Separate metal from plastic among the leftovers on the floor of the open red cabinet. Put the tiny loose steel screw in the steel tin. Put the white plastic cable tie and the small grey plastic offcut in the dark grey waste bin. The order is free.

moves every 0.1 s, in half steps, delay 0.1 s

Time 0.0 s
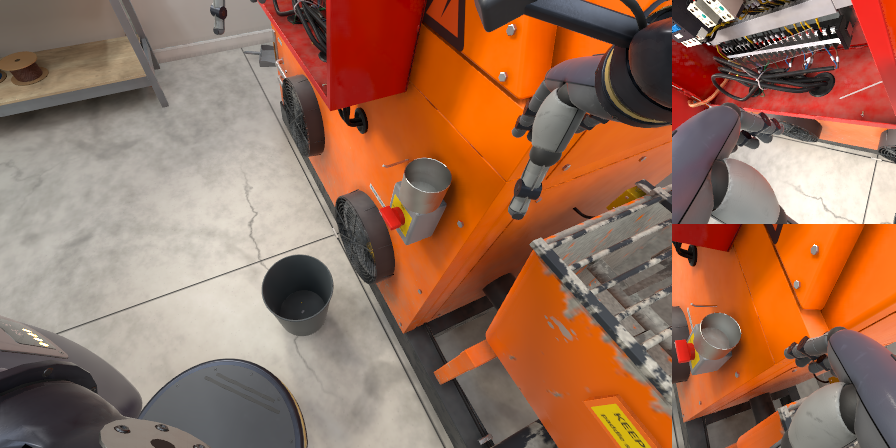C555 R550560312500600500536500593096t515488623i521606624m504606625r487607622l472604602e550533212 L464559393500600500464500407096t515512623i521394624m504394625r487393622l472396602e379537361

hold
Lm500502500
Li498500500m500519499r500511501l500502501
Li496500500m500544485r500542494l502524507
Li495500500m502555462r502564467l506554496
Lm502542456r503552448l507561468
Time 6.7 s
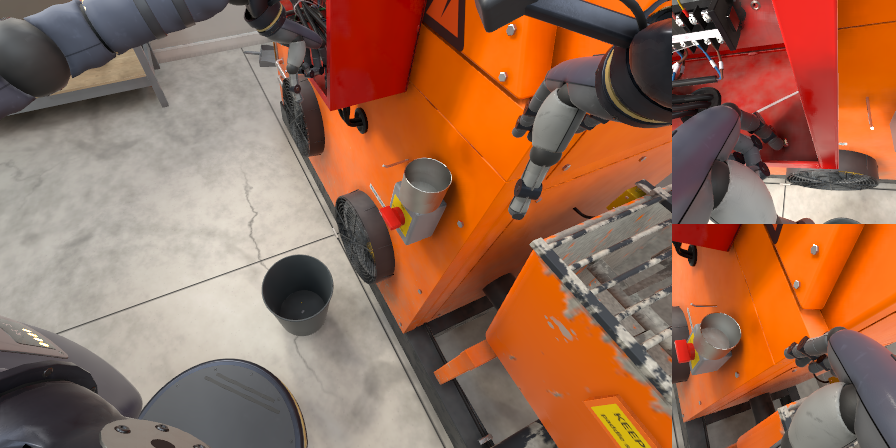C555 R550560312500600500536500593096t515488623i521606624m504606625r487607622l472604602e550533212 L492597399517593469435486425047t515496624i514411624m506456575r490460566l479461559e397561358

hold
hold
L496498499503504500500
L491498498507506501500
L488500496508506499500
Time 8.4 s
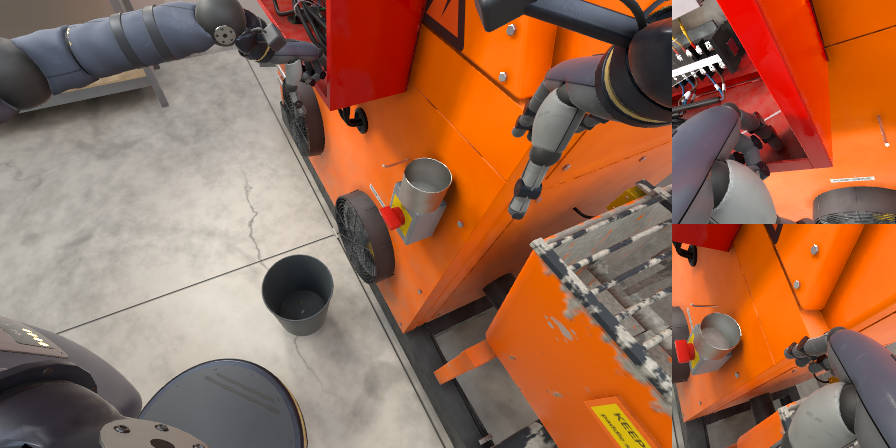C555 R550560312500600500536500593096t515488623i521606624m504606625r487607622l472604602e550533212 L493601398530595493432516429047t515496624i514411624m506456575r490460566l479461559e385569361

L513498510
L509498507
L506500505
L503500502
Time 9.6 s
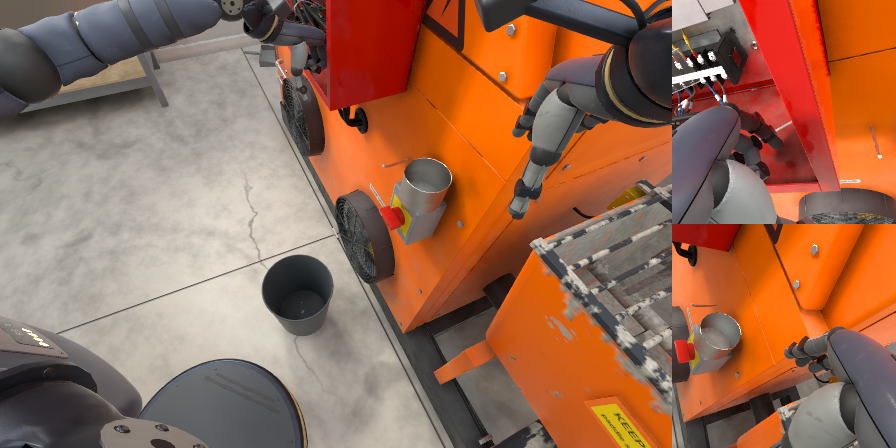C555 R550560312500600500536500593096t515488623i521606624m504606625r487607622l472604602e550533212 L495595400529594483430509429047t515496624i514411624m506456575r490460566l479461559e391565360

hold
Lt501496495i501508488
L502500501t501490488i501512484
L503500502t501489484i502510486
L505498507t501490487i502509493
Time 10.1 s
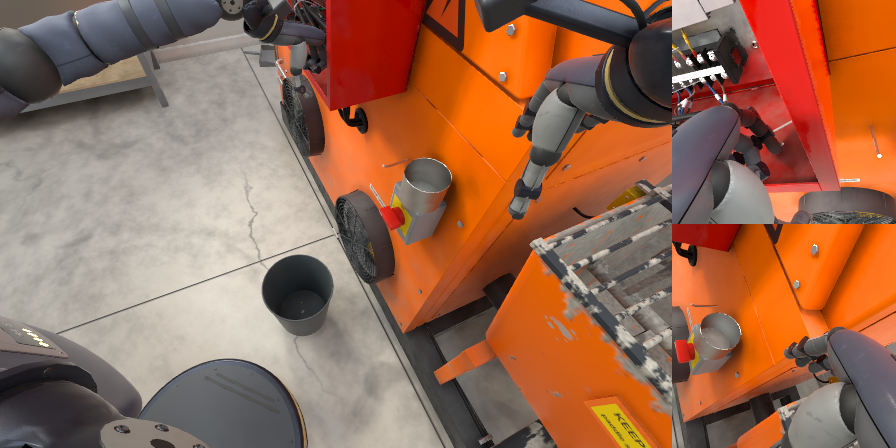C555 R550560312500600500536500593096t515488623i521606624m504606625r487607622l472604602e550533212 L496596400529594483430509429034t516488616i515422611m506456575r490460566l479461559e391565360

L505498509t501490493i502510498
L505500509t501491498i501511500
L507500511499498502500t501490499i500505500
L510500513t500494500i500502500
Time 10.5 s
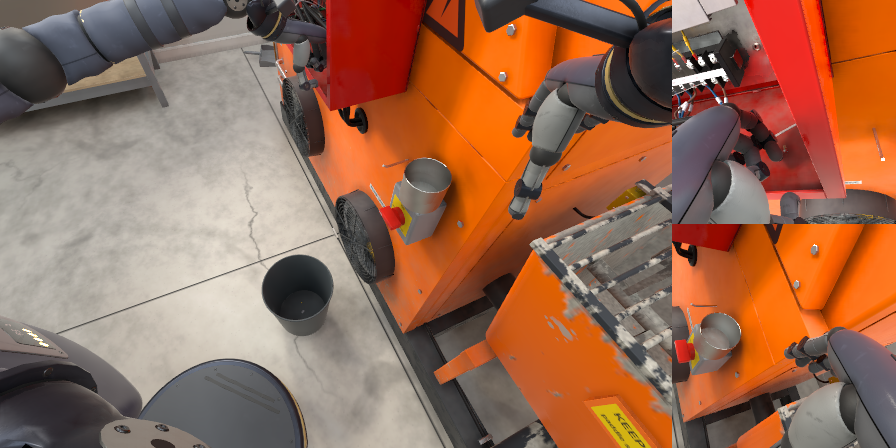C555 R550560312500600500536500593096t515488623i521606624m504606625r487607622l472604602e550533212 L497596402529594483430508429016t517476606i517433608m506456575r490460566l479461559e394564359

L512500514500498500500t499501499i500504498m500500499r500500499
L510500516500498500500t499503500i500502500r500500501
L510502516t500499500i500502500r500500501
L510504516500498500500m500500501
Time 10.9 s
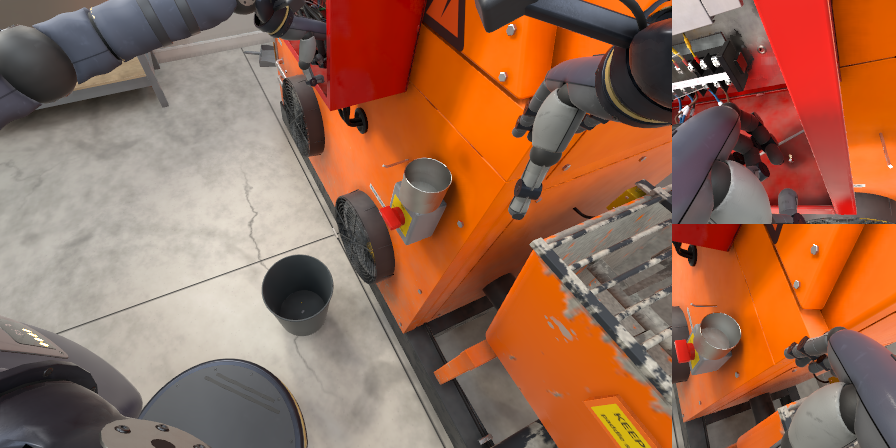C555 R550560312500600500536500593096t515488623i521606624m504606625r487607622l472604602e550533212 L499596406529594482431507428013t516475606i518435607m506456574r490460566l479461559e399563358

L512504517t501496500m500500501
L512504517499498502500t501495498i501507498m500500499r500500498l500499499
L512504514t500499500i500501500m501500500r500500499l500499500
L508502512500498500500t500497499i500503499m500500499r500500499l500500499
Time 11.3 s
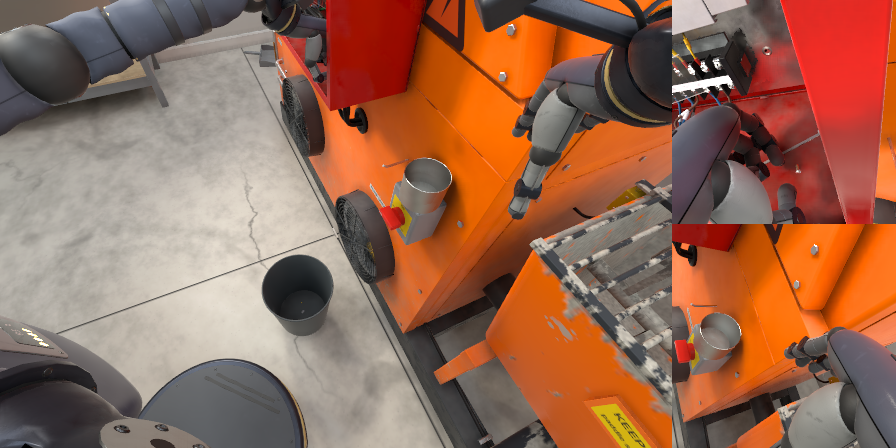C555 R550560312500600500536500593096t515488623i521606624m504606625r487607622l472604602e550533212 L502597409528594482432506427006t517469605i518439607m506456573r490460566l479461559e405562355

L505500507t500501501i499497501m500500501r500500501l500500501
L500500503
Lt500502501
Li500499500
L500500500502500501500
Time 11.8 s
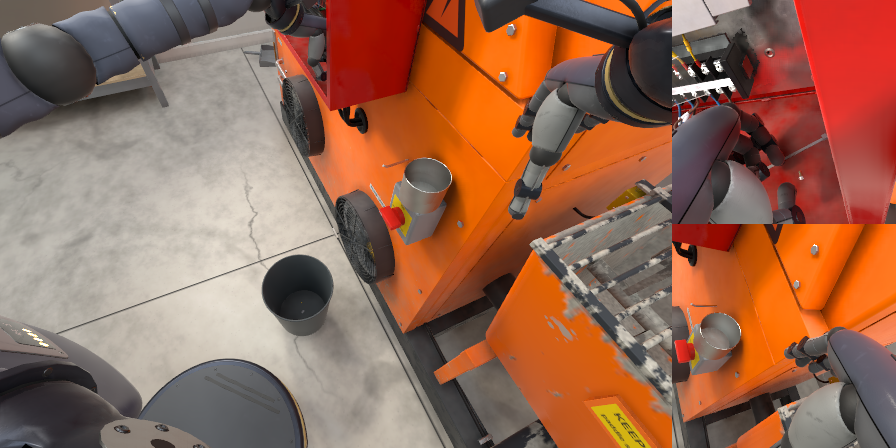C555 R550560312500600500536500593096t515488623i521606624m504606625r487607622l472604602e550533212 L503597411528594482432506427008t517470606i518436608m506457574r490460566l479461560e409560353

L501500498503498502500
L504500498505496504500
L504502498506494505500e499488502
L507504498508492506500
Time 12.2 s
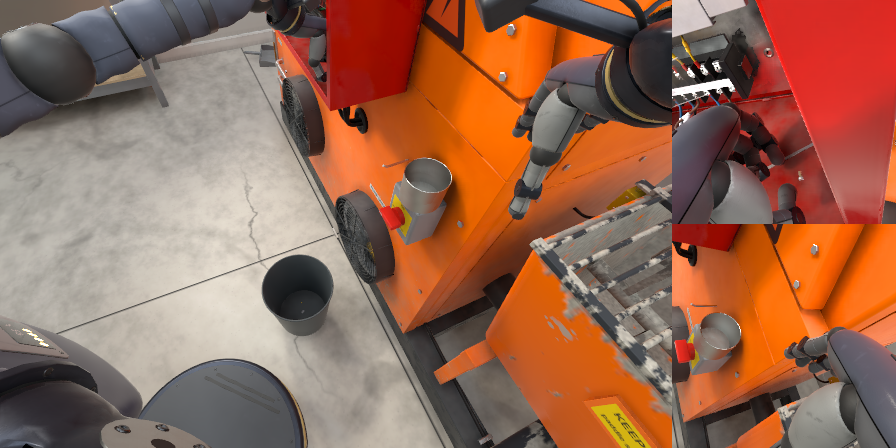C555 R550560312500600500536500593096t515488623i521606624m504606625r487607622l472604602e550533212 L503597411527595484434507426008t517470606i518436608m506457574r490460566l479461560e409560353

L506506499507492508500
L507508498507492508500e509488495
L507508498508492509500e512484494
L506510499508492509500e516488492
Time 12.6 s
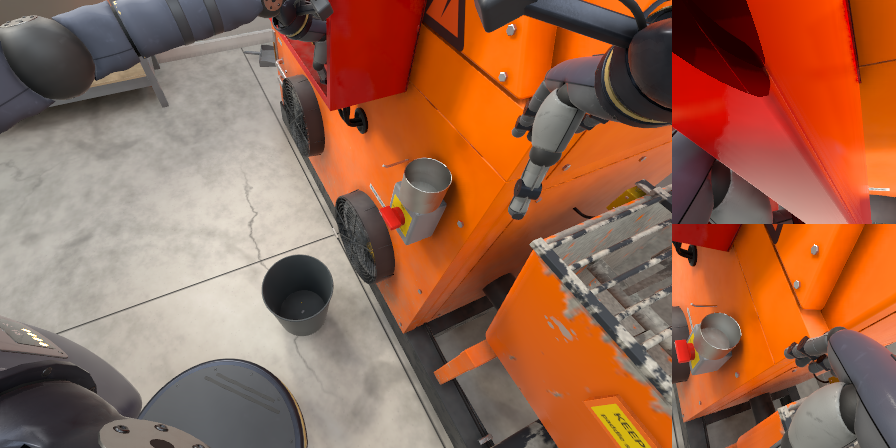C555 R550560312500600500536500593096t515488623i521606624m504606625r487607622l472604602e550533212 L504599410523597491438507422009t517470606i518436608m506457574r490460566l479461560e410558353

L506510499508494506500
L504514498506494505500
L503516500505496504500
L503516500502498504500
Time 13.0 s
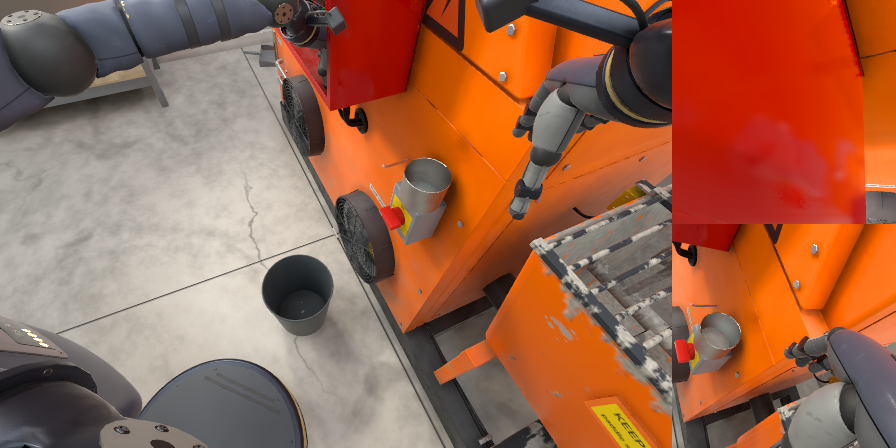C555 R550560312500600500536500593096t515488623i521606624m504606625r487607622l472604602e550533212 L505601410518598498441509420009t517470606i518436608m506457574r490460566l479461560e413556351

L500510500
L500502500500500500500
hold
hold
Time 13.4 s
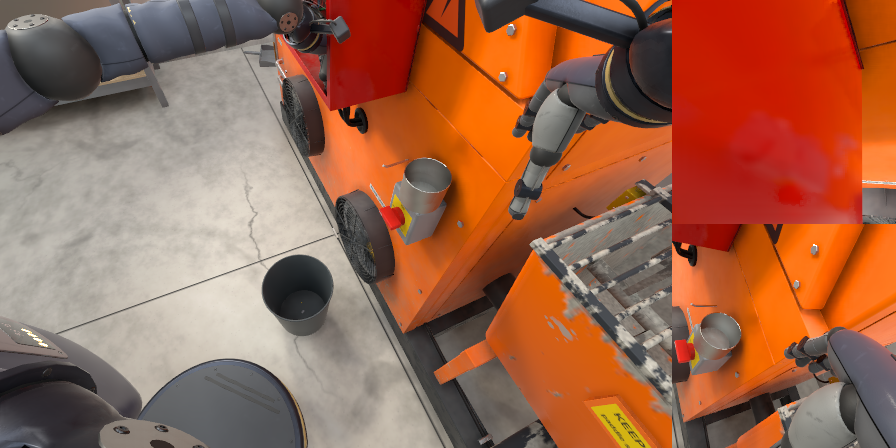C555 R550560312500600500536500593096t515488623i521606624m504606625r487607622l472604602e550533212 L506603411516599499442508419008t517470606i518436608m506457574r490460566l479461560e414557351

Lt500496500i500504500
Lt500495500i500505500
hold
Li500505500
Li500505500
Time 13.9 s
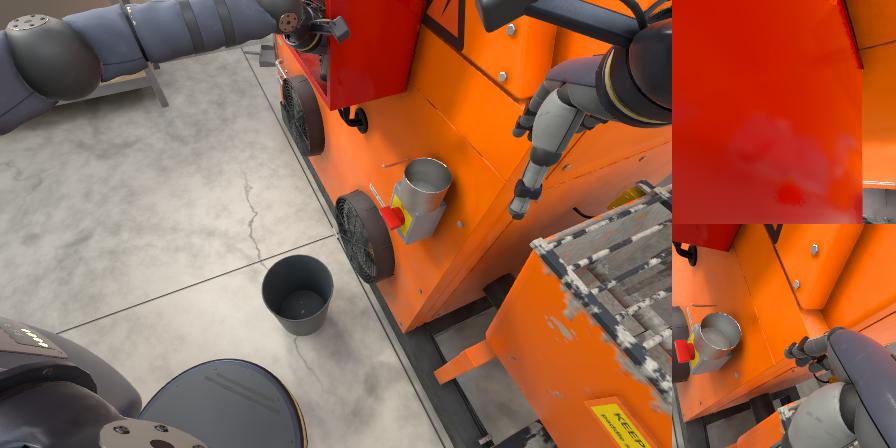C555 R550560312500600500536500593096t515488623i521606624m504606625r487607622l472604602e550533212 L506603411516599499442508419002t517466606i518440608m506457574r490460566l479461560e414557351

Lt500499500i501505500
Lt500498500i501505500
Lt500501500i500501499
Lt500499499i500502498m500500498r500500498l500500498
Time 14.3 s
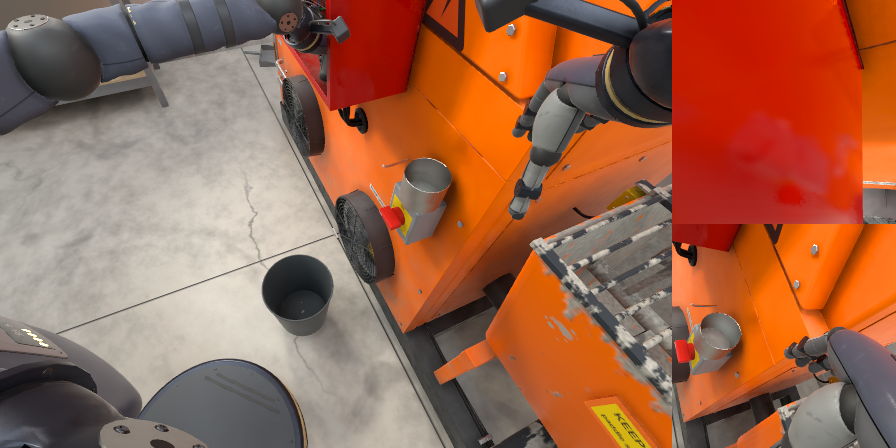C555 R550560312500600500536500593096t515488623i521606624m504606625r487607622l472604602e550533212 L506603411516599499442509419000t517465606i519445608m506457574r490460566l479461560e414557351

Lt500498498i500503498m500500497r500500497l501500497
Lt501496498m500500497
Lm500500497r500500497l501499497
Li501503499m500500497r500500497
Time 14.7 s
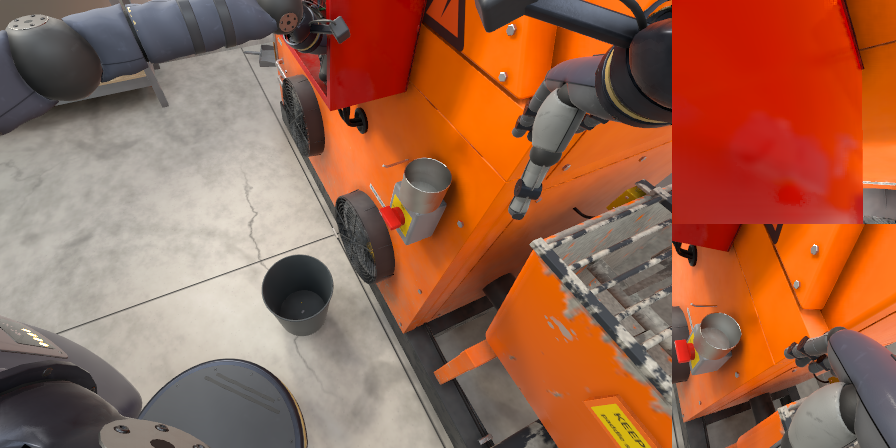C555 R550560312500600500536500593096t515488623i521606624m504606625r487607622l472604602e550533212 L506603411516599499442509419000t517465606i519445607m506456572r490460564l479461557e414557351

Lm500500497l500500498
Lm500500497r500500497l500500498
hold
L500496500m500500497r500499498l500499498
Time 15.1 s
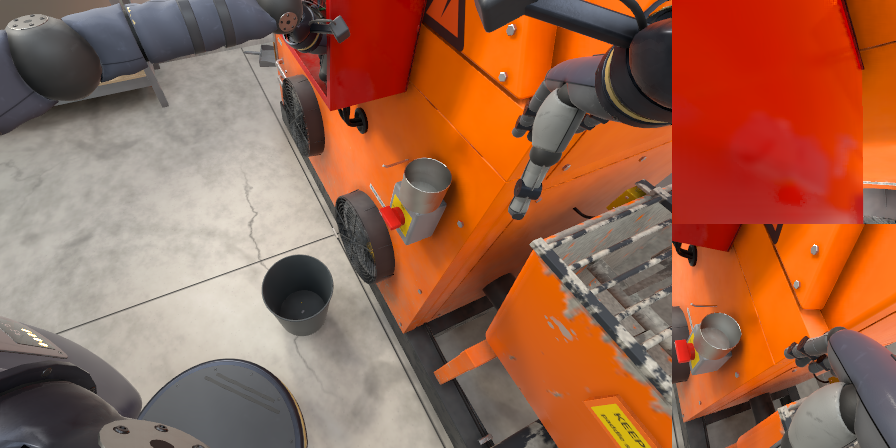C555 R550560312500600500536500593096t515488623i521606624m504606625r487607622l472604602e550533212 L506603411516599499442509419000t518465606i519445608m506456568r490460561l479460555e414557351

L500492497
L500486497500500497500
L500482497497500495500t500496499i500504498m500499499r500499499
L500480497495500493500
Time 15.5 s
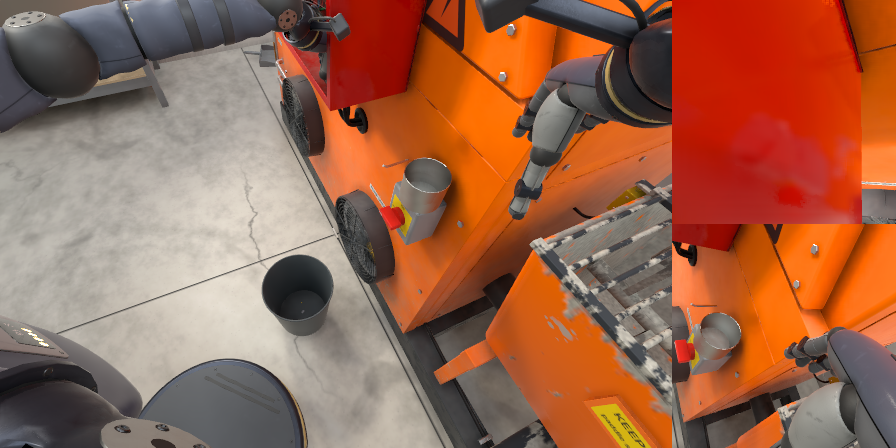C555 R550560312500600500536500593096t515488623i521606624m504606625r487607622l472604602e550533212 L506602410517599498442509419000t518464606i519446608m506456565r490459559l479459553e413556351

L501480496493500492500
L501486496
hold
hold
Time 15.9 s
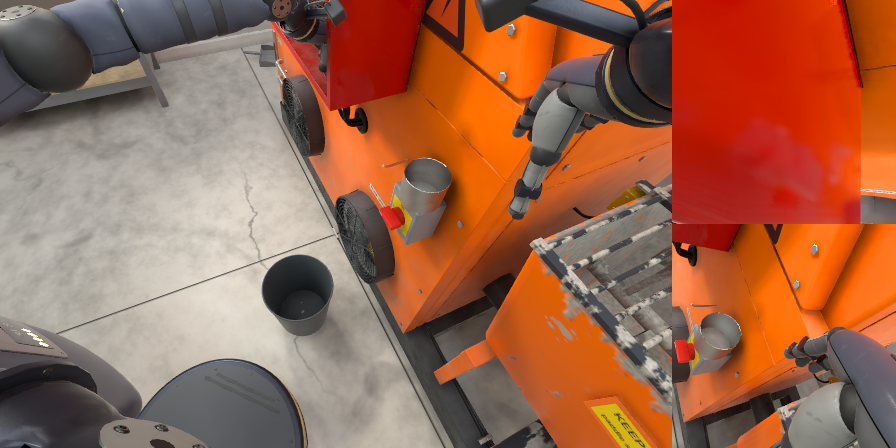C555 R550560312500600500536500593096t515488623i521606624m504606625r487607622l472604602e550533212 L506598409522598495442508419000t518464606i519446608m507455564r490458558l479459553e411555352

hold
L485490493501502498500
L468480485502504497500
L447472476504506495500
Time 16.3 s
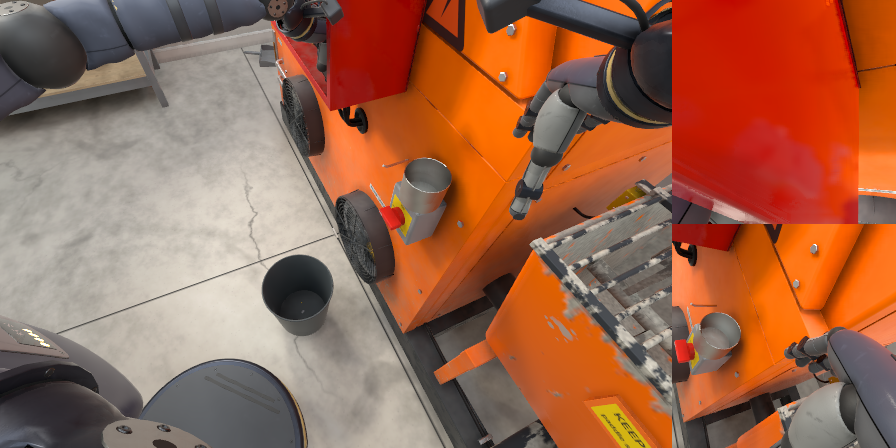C555 R551560312500600500536500593096t515488623i521606624m504606625r487607622l472604602e550533212 L504596408522597495442509419000t518464606i519446608m507455564r490458558l479459553e409555354

L435472463507508495500
L427482447508510493500
L428494433512512492500
L449510416513512490500
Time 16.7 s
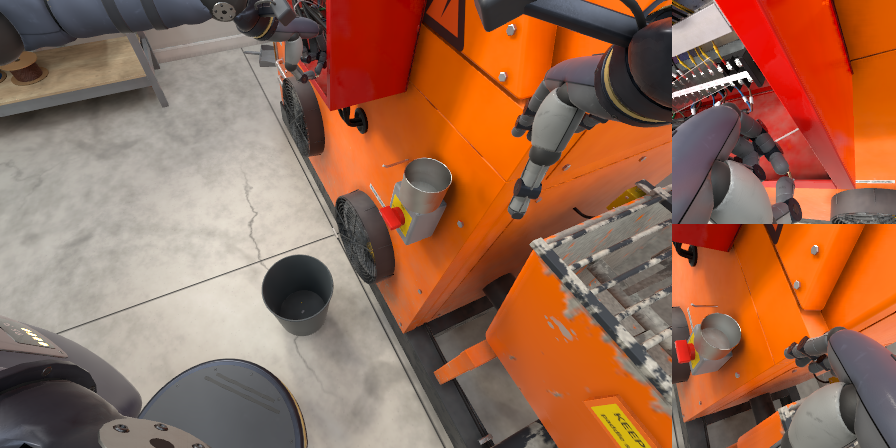C555 R550560312500600500536500593096t515488623i521606624m504606625r487607622l472604602e550533212 L490592399526596500437517424000t518464606i519446608m507455564r490458558l479459553e387552362

L479524404513514487500
L518532407512514489500
L552534419510514490500
L580534436506512492500
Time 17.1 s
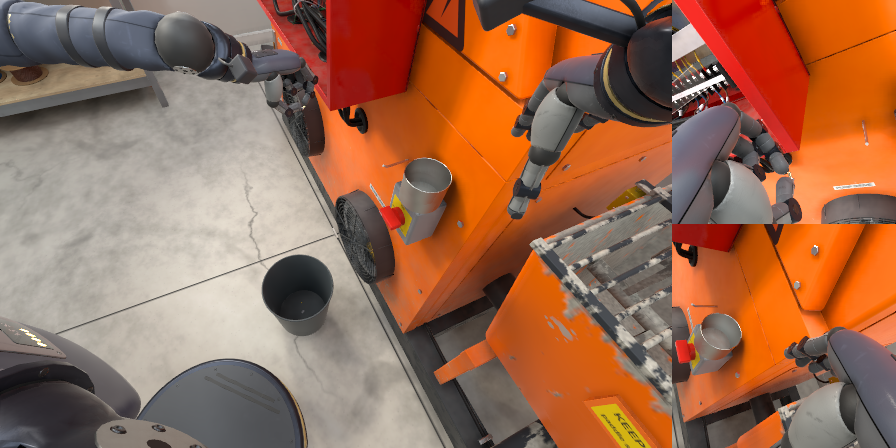C555 R550559312500600500536500593096t515488623i521606624m504606625r487607622l472604602e550533212 L489596380535593507433530433000t518464606i519446608m507455564r490458558l479459553e373556363

L590534451503510492500
L596532466505510494500
L598530473504510495500
L600528477502508494500
